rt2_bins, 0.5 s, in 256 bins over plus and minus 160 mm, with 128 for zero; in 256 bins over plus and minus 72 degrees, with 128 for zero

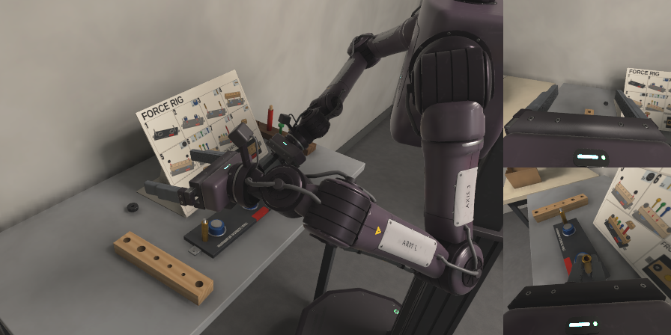R 427 52 92, 49 65 -58, 80 -60 0, 15. L 462 410 317, 98 -12 -18, -13 -99 -2, 110. Base. Camera 165 864 684, 28 -78 -55, -93 -37 5

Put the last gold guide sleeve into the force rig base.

0 128 128 118 128 128 128 255 128 128 128 128 128 128 0 128 128 128
